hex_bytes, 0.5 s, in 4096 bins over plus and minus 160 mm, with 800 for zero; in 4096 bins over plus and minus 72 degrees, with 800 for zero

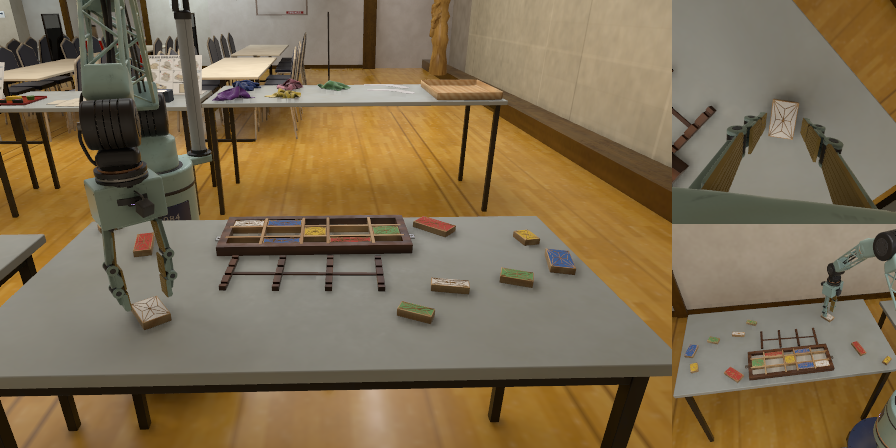R -387 521 842, 1 100 1, -79 1 -62, 70. Base. Camera 585, 0 41 91, 100 0 0

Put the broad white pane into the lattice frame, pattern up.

7EF7F28627FA80580B9A7800800800
